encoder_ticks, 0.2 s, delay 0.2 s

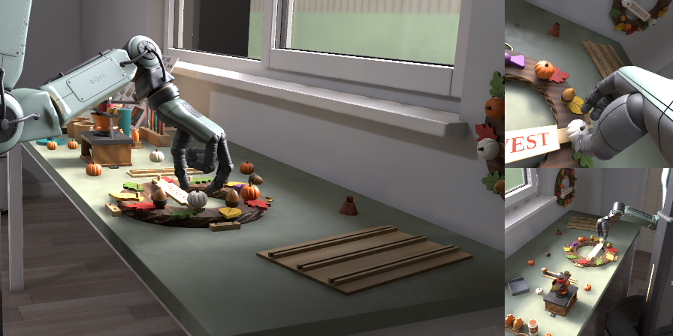R joints -72 -18 129 -34 -94 59, 276 261 83, 0 0 -100, 100 9 0, 37, tips 20 28 149, 31 84 150, 8 84 150, -14 48 78. Torso joints 666. Base. Camera 743 -936 380, -28 94 -20, 95 30 5
1229,1846,3521,1663,975,2719,37,20,28,149,31,84,150,8,84,150,-14,48,78,666,0,0,2048

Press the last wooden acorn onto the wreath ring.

1229,1843,3511,1664,985,2728,37,20,28,149,31,83,150,8,83,150,-14,48,80,708,0,0,2048
